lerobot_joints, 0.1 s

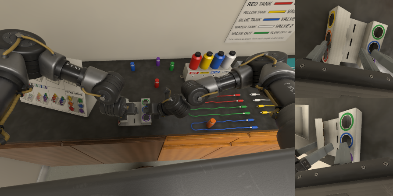R joints 73 31 -112 123 -24 -43 -32, 433 -44 50, 37 54 -76, 14 -84 -53, 0. L joints 88 8 -117 118 -65 -35 14, 437 52 52, 34 -13 -93, -8 -99 11, 86. Torso joints 914. Base. Head -7 56. Camera 117 -11 643, 56 -7 -83, -12 -99 0
{"right_j1.pos": 73.0, "right_j2.pos": 31.3, "right_j3.pos": -111.8, "right_j4.pos": 122.7, "right_j5.pos": -23.5, "right_j6.pos": -42.9, "right_j7.pos": -31.6, "right_grip.pos": 0, "left_j1.pos": 87.8, "left_j2.pos": 7.6, "left_j3.pos": -116.6, "left_j4.pos": 118.3, "left_j5.pos": -65.2, "left_j6.pos": -35.4, "left_j7.pos": 14.2, "left_grip.pos": 78, "t1.pos": 914.0, "forward.pos": 0.0, "left.pos": 0.0, "turn_left.pos": 0.0, "pan.pos": -6.9, "tilt.pos": 56.1}

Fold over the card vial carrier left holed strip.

{"right_j1.pos": 72.5, "right_j2.pos": 30.8, "right_j3.pos": -112.4, "right_j4.pos": 121.3, "right_j5.pos": -24.2, "right_j6.pos": -42.3, "right_j7.pos": -31.6, "right_grip.pos": 0, "left_j1.pos": 84.3, "left_j2.pos": 18.8, "left_j3.pos": -114.7, "left_j4.pos": 117.8, "left_j5.pos": -53.7, "left_j6.pos": -36.7, "left_j7.pos": -1.9, "left_grip.pos": 78, "t1.pos": 912.9, "forward.pos": 0.0, "left.pos": 0.0, "turn_left.pos": 0.0, "pan.pos": -6.9, "tilt.pos": 56.1}
